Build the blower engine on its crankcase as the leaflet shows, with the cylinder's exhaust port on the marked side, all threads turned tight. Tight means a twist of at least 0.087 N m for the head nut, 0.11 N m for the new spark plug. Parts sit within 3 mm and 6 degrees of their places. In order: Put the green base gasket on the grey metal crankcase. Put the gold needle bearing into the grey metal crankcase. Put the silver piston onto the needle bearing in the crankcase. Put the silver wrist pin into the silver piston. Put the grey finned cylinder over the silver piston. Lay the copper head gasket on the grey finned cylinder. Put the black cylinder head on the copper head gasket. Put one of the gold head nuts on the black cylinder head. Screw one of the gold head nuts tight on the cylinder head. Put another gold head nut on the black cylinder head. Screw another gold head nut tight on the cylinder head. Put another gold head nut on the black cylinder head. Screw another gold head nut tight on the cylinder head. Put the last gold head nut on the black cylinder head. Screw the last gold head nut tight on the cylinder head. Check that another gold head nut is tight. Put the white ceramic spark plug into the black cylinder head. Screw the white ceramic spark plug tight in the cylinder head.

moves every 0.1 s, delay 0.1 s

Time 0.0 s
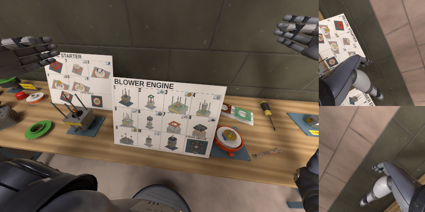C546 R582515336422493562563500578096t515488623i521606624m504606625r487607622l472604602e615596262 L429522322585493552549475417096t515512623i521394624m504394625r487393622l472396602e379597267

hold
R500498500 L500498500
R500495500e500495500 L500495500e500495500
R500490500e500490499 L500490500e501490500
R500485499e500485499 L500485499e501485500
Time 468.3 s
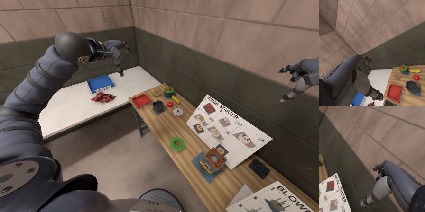C546 R606555328513587548523450584070t515487623i515601625m506543574r490540566l478539559e639560225 L462555368514587548477550417096t515512623i524394624m507393625r490460566l479461560e386570302

R500499499 B500500415
B500500415
B500500415
B500500415
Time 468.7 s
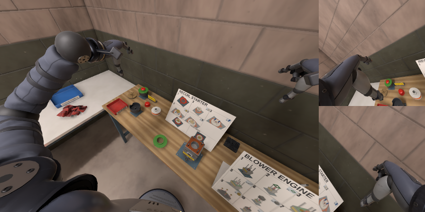C546 R606555327513587548523450584070t515487623i515601625m506543574r490540566l478539559e639560225 L462555368514587548477550417096t515512623i524394624m507393625r490460566l479461560e386570302

B500500416
B500500418
B500500419
B500500420
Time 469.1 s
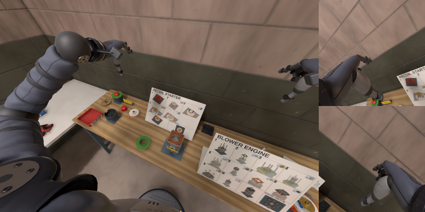C546 R606555327513587548523450584070t515487623i515601625m506543574r490540566l478539559e639560225 L462555368514587548477550417096t515512623i524394624m507393625r490460566l479461560e386570302

B500500423
B500500426
B500500428
R499500500 B500500431
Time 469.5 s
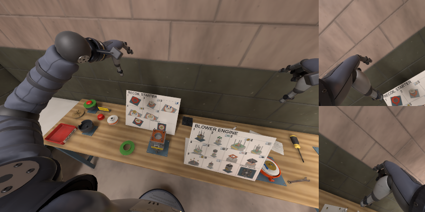C546 R606555327513587548523450584070t515487623i515601625m506543574r490540566l478539559e639560225 L462555368514587548477550417096t515512623i524394624m507393625r490460566l479461560e386570302

B500500435
B500500439
L499500499 B500500442
B500500447
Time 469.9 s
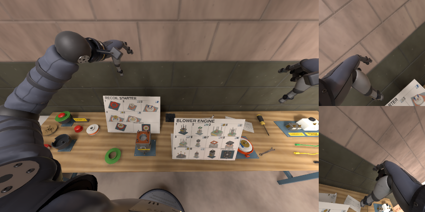C546 R606555328513587548523450584070t515487623i515601625m506543574r490540566l478539559e639560225 L462555368513587548477550417096t515512623i524394624m507393625r490460566l479461560e386570302

B500500451
R499500500 L499500500 B500500456
B500500460
B500500465
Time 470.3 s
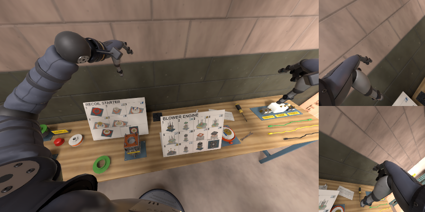C546 R606555328513587548523450584070t515487623i515601625m506543574r490540566l478539559e639560225 L462555368514587548476550417096t515512623i524394624m507393625r490460566l479461560e385570302

L499500500 B500500470
R499499500 B500500475
B500500481
L499500500 B500500486
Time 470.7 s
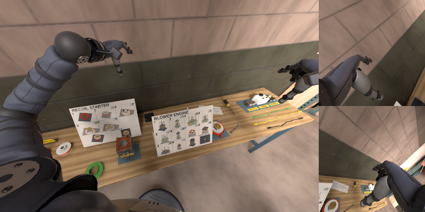C546 R606555328513587548523450584070t515487623i515601625m506543574r490540566l478539559e639560226 L462555368513587548477550417096t515512623i524394624m507393625r490460566l479461560e385570302

R499500501 L498500500 B500500492
hold
hold
hold
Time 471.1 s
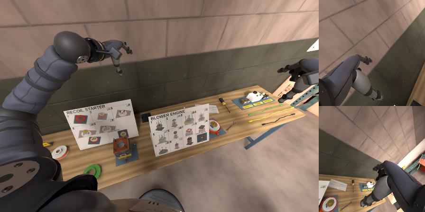C546 R606555328513587548523450584070t515487623i515601625m506543574r490540566l478539559e639560226 L461555368513587548477550417096t515512623i524394624m507393625r490460566l479461560e385570302

hold
hold
hold
hold
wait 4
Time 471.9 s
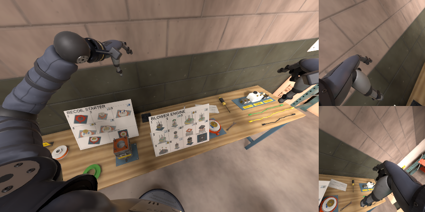C546 R606555328513587548523450584070t515487623i515601625m506543574r490540566l478539559e639560226 L461555368514587548477550417096t515512623i524394624m507393625r490460566l479461560e385570301

L501500500
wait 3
R500500499
hold
hold
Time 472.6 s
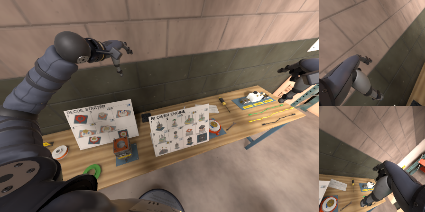C546 R606555328513587548523450584070t515487623i515601625m506543574r490540566l478539559e639560226 L462555368514587548477550417096t515512623i524394624m507393625r490460566l479461560e385570302

hold
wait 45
L501510503498498500500
L503523508496496500500
L506536513494493500500
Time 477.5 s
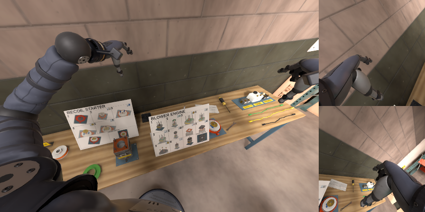C546 R606555328513587548523450584070t515487623i515601625m506543574r490540566l478539559e639560226 L462557369513587547477549416096t515512623i524394624m507393625r490460566l479461560e386571302

L508545516492491500500
L509551518490490499500
L509554520490489499500
L509555520490489500500
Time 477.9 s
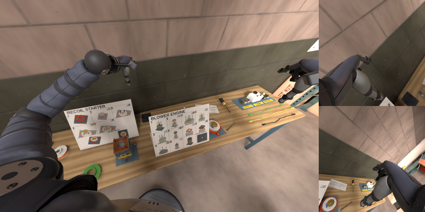C546 R606555328513587548523450584070t515487623i515601625m506543574r490540566l478539559e639560226 L464576375509592538489538408096t515512623i524394624m507393625r490460566l479461560e392579306

L509556519490489500500
L509556519490489500500e522519508
L508556519490489500500
L507554518491490500500
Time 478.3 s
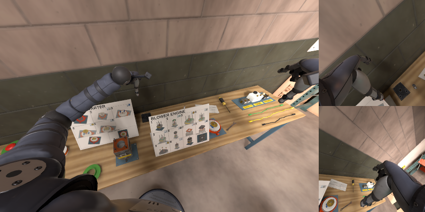C546 R606555328513587548523450584070t515487623i515601625m506543574r490540566l478539559e639560226 L468601383504597523505523403096t515512623i524394624m507393625r490460566l479461560e402589310

L506554516492492499500
L504549513494493499500
L502544510495494499500
L501543508496496499500e511511499
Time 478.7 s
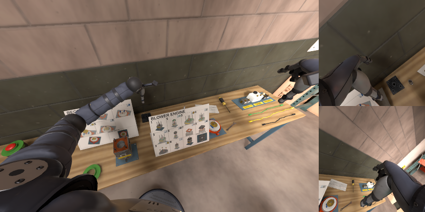C546 R606555328513587548523450584070t515487623i515601625m506543574r490540566l478539559e639560226 L471625390503599511518510402096t515512623i524394624m507393625r490460566l479461560e411597311

L500543507496497499500
L499543507496497499500
L499543506497498499500
L499538505498498499500
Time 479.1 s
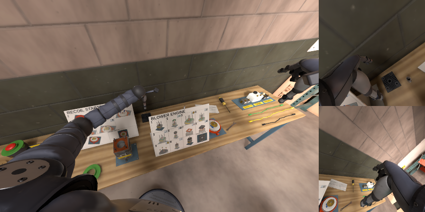C546 R606555328513587548523450584070t515487623i515601625m506543574r490540566l478539559e639560226 L471644393504600504524503403096t515512623i524394624m507393625r490460566l479461560e417602311

L500533503498499499500
L499528502
L499527501
L499526501500499500500
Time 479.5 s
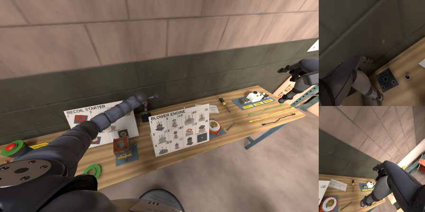C546 R606555328513587548523450584070t515487623i515601625m506543574r490540566l478539559e639560226 L471659395505600501525500403096t515512623i524394624m507393625r490460566l479461560e421606309

L500526501e507504499
L500526501
L500525501
L500524500
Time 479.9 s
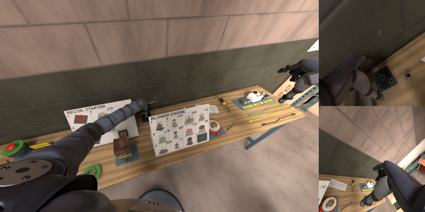C546 R606555328513587548523450584070t515487623i515601625m506543574r490540566l478539559e639560226 L470671395505600501526500403096t515512623i524394624m507393625r490460566l479461560e424609308

L499520501
L500512500
hold
hold
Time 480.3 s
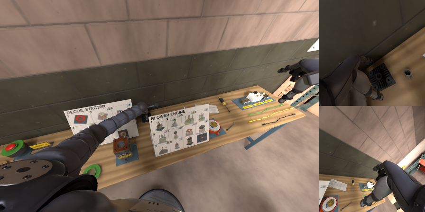C546 R606555328513587548523450584070t515487623i515601625m506543574r490540566l478539559e639560226 L471680396505600501526500403096t515512623i524394624m507393625r490460566l479461560e428611308

hold
hold
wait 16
L500510502
L501519504
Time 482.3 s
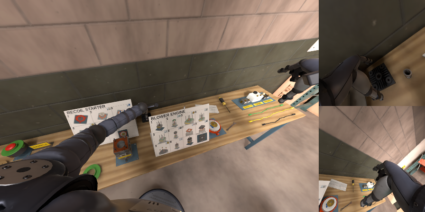C546 R606555328513587548523450584070t515487623i515601625m506543574r490540566l478539559e639560226 L471680396505600501526500403096t515512623i524394624m507393625r490460566l479461560e428611308

L501521503
L500518502501500500500
L500516501
L500514500
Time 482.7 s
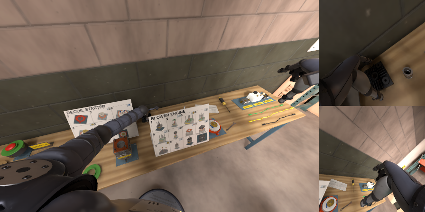C546 R606555328513587548523450584070t515487623i515601625m506543574r490540566l478539559e639560226 L471689397505600501526500403096t515512623i524394624m507393625r490460566l479461560e433612308

L500508500
hold
hold
hold
hold
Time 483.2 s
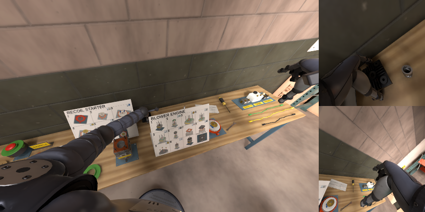C546 R606555328513587548523450584070t515487623i515601625m506543574r490540566l478539559e639560226 L471692397505600502526500403096t515512623i524394624m507393625r490460566l479461560e436613308

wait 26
Lt500496501i500503501m500502500
Lt500488502i500509501m500505500
Lm500505500
Lt500491501i500506500m500505500
Lt500499500i500505500m500505500
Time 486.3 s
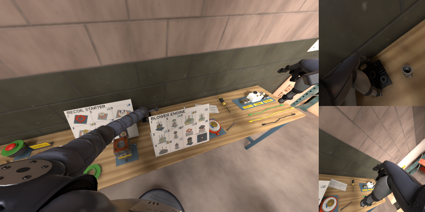C546 R606555328513587548523450584070t515487623i515601625m506543574r490540566l478539559e639560226 L471692397505600502526500403087t515503624i524402625m507398625r490460566l479461560e436613308

Li500501500m500505500
Lm500505500
Lm500505500
Lt500494501i500504501m500501500
Lt501480501i499511501m500508500r500499498l500500498
Lt501466499i499517501m500514499r500500497
Lt502460498i499520501m500518499r500500497l501500497
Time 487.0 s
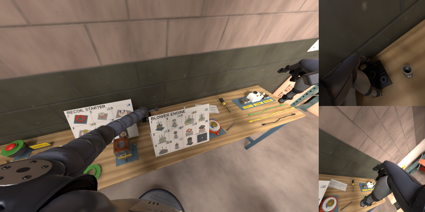C546 R606555328513587548523450584070t515487623i515601625m506543574r490540566l478539559e639560226 L471692397505600502526500403084t515503624i524404625m506403625r490460566l479461559e436613308

Lr500500497
Lt502461497i499521501m499519499r500500497l501499497
Lr500500497
Lr500500497l500500498
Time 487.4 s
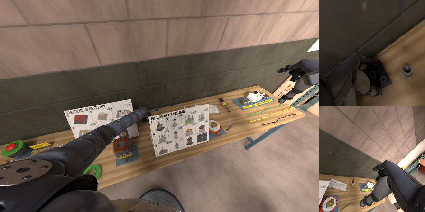C546 R606555328513587548523450584070t515487623i515601625m506543574r490540566l478539559e639560226 L471692397505600502526500403082t515501625i524404625m507404625r490460562l479461556e436613308

Lr500500497l500500498
hold
Lr500499497l500499498
hold
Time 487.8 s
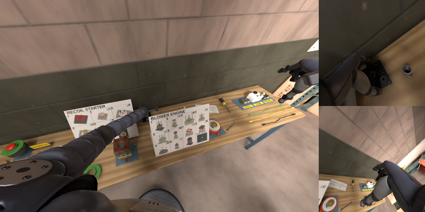C546 R606555328513587548523450584070t515487623i515601625m506543574r490540566l478539559e639560226 L471692397505600502526500403082t515501625i524404625m506404625r490460559l479460553e436613308

hold
Lr499499499l500499499
hold
hold
Lr500498499
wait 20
L500490499
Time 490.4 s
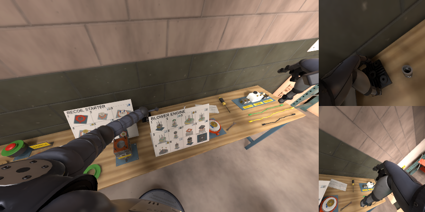C546 R606555328513587548523450584070t515487623i515601625m506543574r490540566l478539559e639560226 L471692397505600502526500403082t515501625i524404625m506404625r490457556l478458551e436613308

L500480499
L500474500
L499471500e484492503
L500466499e482491504
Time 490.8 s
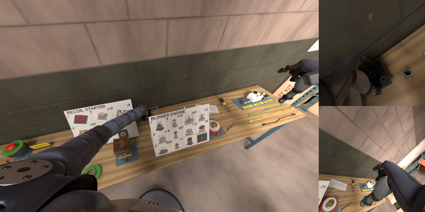C546 R606555328513587548523450584070t515487623i515601625m506543574r490540566l478539559e639560226 L471684397505600502526500403082t515501625i524404625m506404625r490457556l478458551e432612307

L501461497e482491503
L502459496500501500500
L503458495500503500500
L505459492500506501500
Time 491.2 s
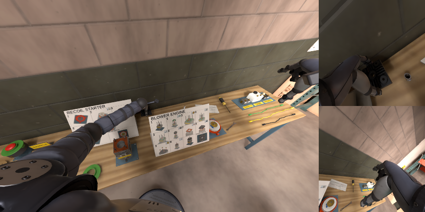C546 R606555328513587548523450584070t515487623i515601625m506543574r490540566l478539559e639560226 L471667396505600502525501403082t515501625i524404625m506404625r490457556l478458551e424608308

L508459489501510503500
L511460484503515504500
L511461479503518504500e478486500
L506464474503519505500e473484497
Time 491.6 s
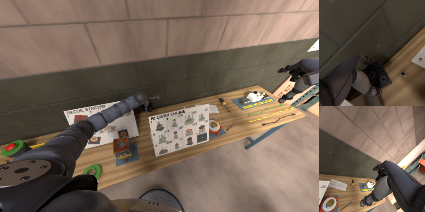C546 R606555328513587548523450584070t515487623i515601625m506543574r490540566l478539559e639560225 L475649390501600505507505400082t515501625i524404625m506404625r490457556l478458551e417604309

L500467471504519504500
L494472469503518503500
L489477469503516503500
L489483474502512502500
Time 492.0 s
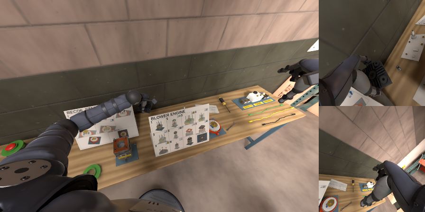C546 R606555328513587548523450584070t515487623i515601625m506543574r490540566l478539559e639560226 L474636377497599511479510403082t515501625i524404625m506404625r490457556l478458551e404597306

L492488482501508501500
L496494491500504501500
hold
L501500501500500500500
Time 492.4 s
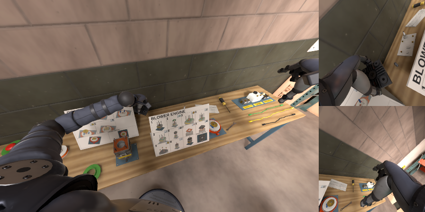C546 R606555328513587548523450584070t515487623i515601625m506543574r490540566l478539559e639560226 L472632371496599513469511406081t515501625i524404625m506404625r490457556l478458551e396593301

hold
hold
Lt502462497i498521501m500519499
hold
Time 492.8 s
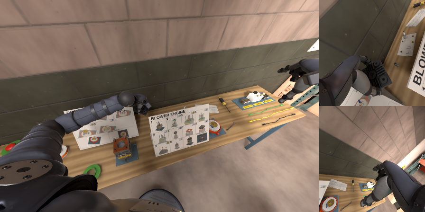C546 R606555328513587548523450584070t515487623i515601625m506543574r490540566l478539559e639560226 L472632371496599513469511406081t515501625i524404625m506404625r490457556l478458551e395593301

hold
hold
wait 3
L500498499e504512495
Le509524490
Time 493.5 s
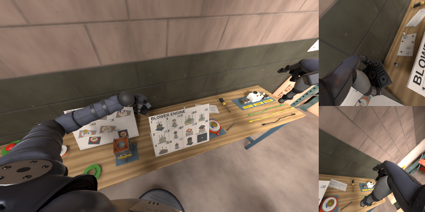C546 R606555328513587548523450584070t515487623i515601625m506543574r490540566l478539559e639560226 L472632371496599513469511406082t515501625i524404625m506404625r490457556l478458551e396593301

Le513529488
Le516529488
Le519530487
Le522530486
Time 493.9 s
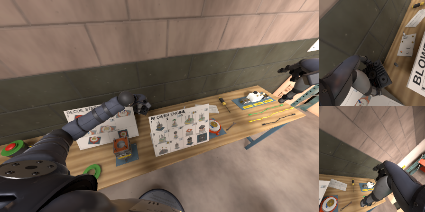C546 R606555328513587548523450584070t515487623i515601625m506543574r490540566l478539559e639560226 L472632371496599513469511406081t515501625i524404625m506404625r490457556l478458551e401604297

Le524529486
Le527527487
Le530526486
Le527521488
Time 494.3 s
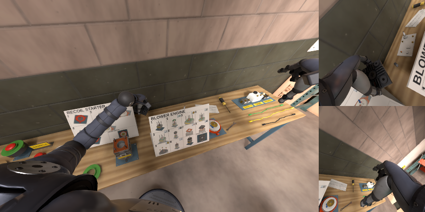C546 R606555328513587548523450584070t515487623i515601625m506543574r490540566l478539559e639560226 L472632371496599513469511406081t515501625i524404625m506404625r490457556l478458551e412617291

hold
L500499500
hold
hold
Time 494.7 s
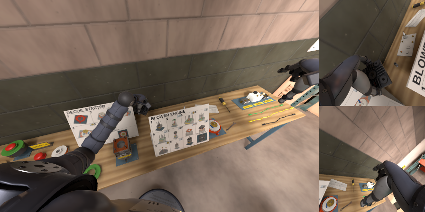C546 R606555328513587548523450584070t515487623i515601625m506543574r490540566l478539559e639560226 L471632371496599513469511406081t515501625i524404625m506404625r490457556l478458551e418623288

hold
hold
hold
hold
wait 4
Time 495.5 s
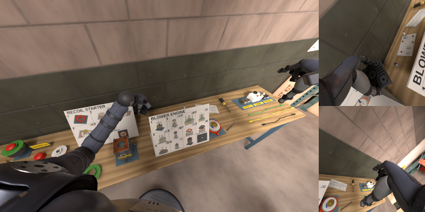C546 R606555328513587548523450584070t515487623i515601625m506543574r490540566l478539559e639560226 L471632371496599513469511406081t515501625i524404625m506404625r490457556l478458551e418622288

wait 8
Lt501462497
hold
hold
hold
hold
L496498493500503500500
L491497485499507499500
L484497477499510499500
R499499499 L480496470499513499500
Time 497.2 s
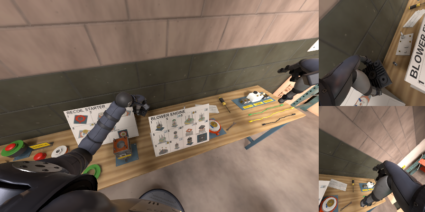C546 R606555328513587548523450584070t515487623i515601625m506543574r490540566l478539559e639560225 L470632368497599513464511407081t515501625i524404625m506404625r490457556l478458551e415622285

L477496465498515499500
L476495464498517499500e463487470
L477495464498517499500
L477496464497517499500
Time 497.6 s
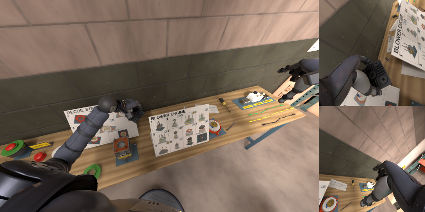C546 R606555328513587548523450584070t515487623i515601625m506543574r490540566l478539559e639560226 L461630354501599511445510417082t515501625i524404625m506404625r490457556l478458551e399618274

L478498465497517499500
L481500466497517499500
L484501468497516500500
L486503470496516501500
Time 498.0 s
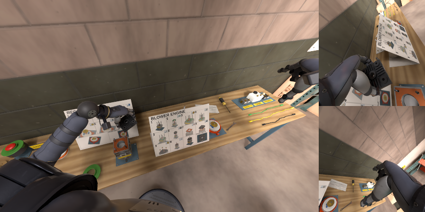C546 R606555328513587548523450584070t515487623i515601625m506543574r490540566l478539559e639560226 L452629338505600507425508434082t515501625i524404625m506404625r490457556l478458551e386609260

L488505472496517501500
L489506473496517501500e494493485
L490506475496515502500
L491506479496513501500
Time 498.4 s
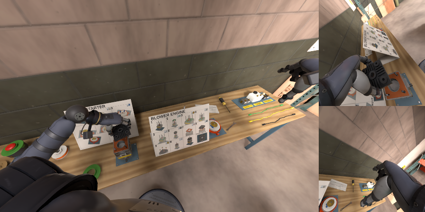C546 R606555328513587548523450584070t515487623i515601625m506543574r490540566l478539559e639560226 L446631325505600501411504455082t515501625i524404625m506404625r490457556l478458551e382604251

L494508485497509501500
L497512491498505501500
L499514496
L500514498500501500500
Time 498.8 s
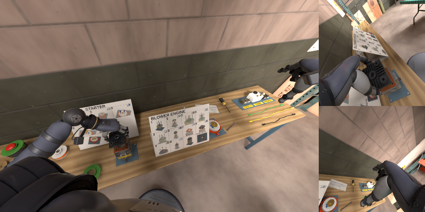C546 R606555328513587548523450584070t515487623i515601625m506543574r490540566l478539559e639560226 L443635318503600496405501468082t515501625i524404625m506404625r490457556l478458551e381603247

L500508499
hold
hold
L500499500
hold
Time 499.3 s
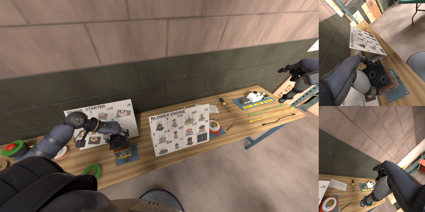C546 R606555328513587548523450584070t515487623i515601625m506543574r490540566l478539559e639560226 L443639317503600496405501469082t515501625i524404625m506404625r490457556l478458551e381604246

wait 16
L500504500
L500508500
L501507500
L500505500
